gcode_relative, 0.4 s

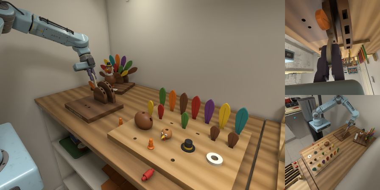R 561 228 144, -1 -46 -89, 100 -3 0, 6. Base. Camera 144 -491 363, 69 62 -38, 66 -75 -1

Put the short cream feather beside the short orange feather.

G91 G1 X0.4 Y-6.1 Z-13.1 A0.3 B0.8 C-0.5 S0.0
